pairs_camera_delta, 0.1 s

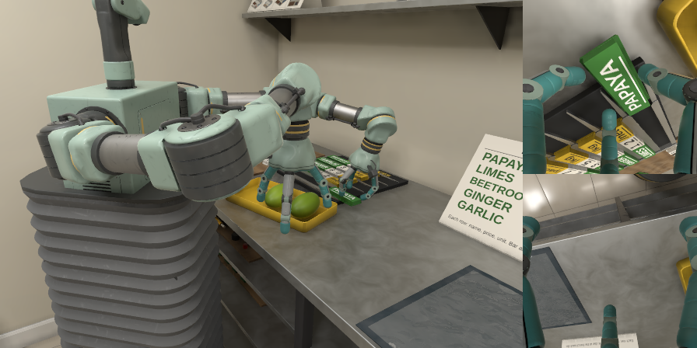R 60 68 762, 0 93 36, 21 -35 91, 142, tips 0 -82 147, 71 41 147, -71 41 147. L 287 54 1184, -24 85 47, -84 6 -53, 61, tips 0 41 147, 31 -19 146, -32 -19 146. Base. Camera 523, 0 -93 -36

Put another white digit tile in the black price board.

R: position x=-1 y=+0 z=+0 | L: position x=+10 y=+7 z=-25 rotation rx=+1.3 ry=-0.5 rz=+1.3 grip=+1 thumb thumb_x=+0 thumb_y=-2 thumb_z=+0 index index_x=+2 index_y=-1 index_z=+0 middle middle_x=-1 middle_y=-1 middle_z=+0 | base forward=+0 left=+0 turn_left=+0.0
